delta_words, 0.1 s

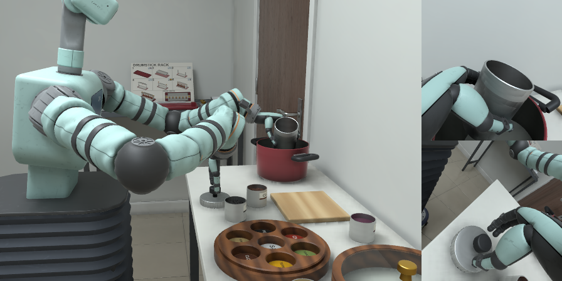R 11 360 995, 0 100 1, -9 -1 100, 47, tips 12 10 105, 18 70 106, 3 70 106. L 226 289 1204, 38 74 -55, -92 24 -31, 61, tips 13 -4 104, 18 -76 105, 4 -78 105. Base. Camera 411, 0 24 97, 100 0 0

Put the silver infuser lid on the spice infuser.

R left 1 down 17 tipaway 0 open 32t500482499i500517499m500518499 L right 0 close 15t503463493i499525498m501514498 B500500500
